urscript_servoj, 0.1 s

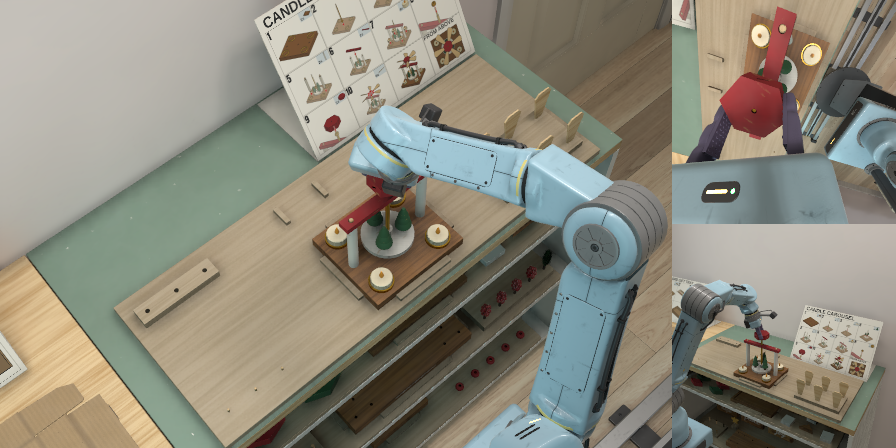R joints 73 22 81 106 -68 80 -120, 489 -134 228, 18 -30 -94, -87 -49 -1, 59. Torso joints 451. Base. Camera -111 452 1400, 44 -32 -84, -65 -76 -5
servoj([1.2758, 0.3926, 1.4147, 1.8489, -1.1796, 1.3953, -2.0860])
rq_move(45)
set_torso([0.451])
set_base([0.000, 0.000, 0.0000])

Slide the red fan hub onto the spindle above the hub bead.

servoj([1.2756, 0.3950, 1.4123, 1.8525, -1.1815, 1.3905, -2.0821])
rq_move(0)
